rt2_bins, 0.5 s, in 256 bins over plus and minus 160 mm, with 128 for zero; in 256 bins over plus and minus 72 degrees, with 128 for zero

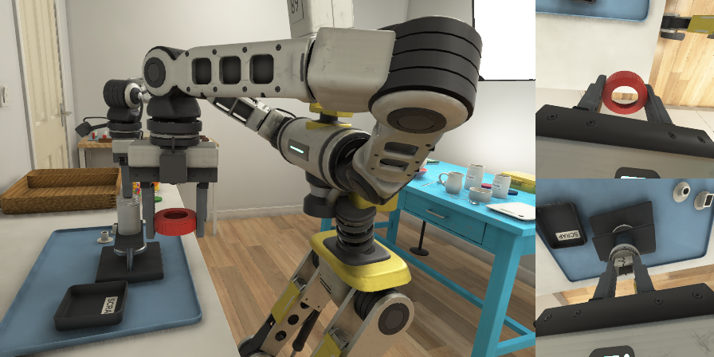R 480 -94 197, 0 0 -100, 4 -100 0, 26. L 394 244 236, 0 0 -100, -99 12 0, 56. Base. Camera 419 710 431, -31 -92 -25, -95 31 6

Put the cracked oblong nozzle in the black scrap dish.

0 135 155 146 128 128 106 209 128 128 128 128 128 128 148 128 128 128
